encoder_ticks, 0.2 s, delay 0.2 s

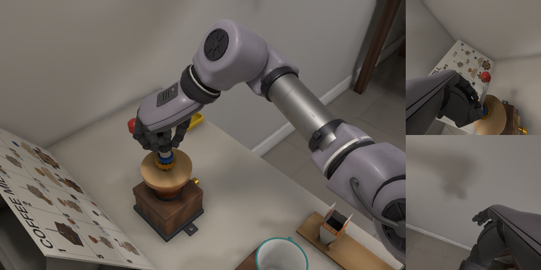R joints -43 117 121 20 -28 99, 487 -386 1170, 0 0 -100, 100 0 0, 96, tips 15 -12 123, 26 105 124, 5 106 125, -16 106 122, -40 102 103. L joints -17 15 111 -20 -79 67, 351 425 971, -1 1 -100, -51 -86 0, 18, tips 16 -31 124, 22 -63 125, 5 -64 125, -12 -41 58, -27 -38 53. Torso joints 725. Base. Camera -80 621 1455, 60 -38 -70, -52 -85 2
1564,3377,3425,2280,1733,3174,96,15,-12,123,26,105,124,5,106,125,-16,106,122,-40,102,103,1860,2216,3311,1823,1154,2805,18,16,-31,124,22,-63,125,5,-64,125,-12,-41,58,-27,-38,53,725,0,0,2048

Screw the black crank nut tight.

1565,3377,3425,2281,1732,3173,96,15,-12,123,26,105,124,5,106,125,-16,106,122,-40,102,103,1709,2471,3369,2192,1490,2415,3,17,-47,119,21,-55,123,5,-56,122,-11,-41,57,-27,-39,52,725,0,0,2048
